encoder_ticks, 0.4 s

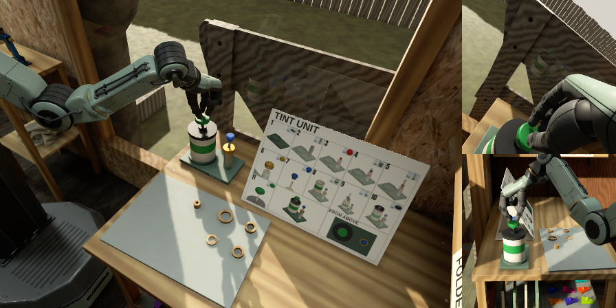R joints -24 42 81 32 -97 -45, 641 375 207, 1 3 -100, 17 98 4, 8, tips 20 42 149, 31 69 150, 8 69 150, -13 48 80. Torso joints 627. Camera 1011 -292 770, -26 67 -70, 91 41 5
1780,2521,2967,2409,947,1533,8,20,42,149,31,69,150,8,69,150,-13,48,80,627

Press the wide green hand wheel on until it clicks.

1781,2513,2953,2408,964,1521,6,20,43,148,31,68,150,8,69,149,-13,49,80,626
